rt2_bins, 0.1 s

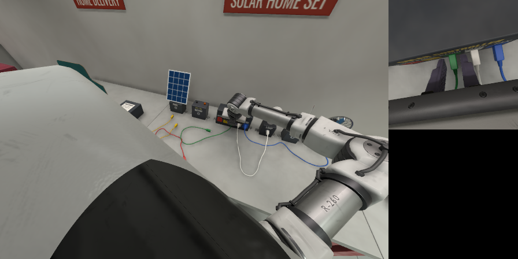R 770 272 52, 45 18 -88, 36 -93 -1, 26. Base. Camera 229 56 546, 51 48 -71, 69 -73 0

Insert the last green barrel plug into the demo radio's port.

0 125 128 134 128 128 124 195 128 128 128
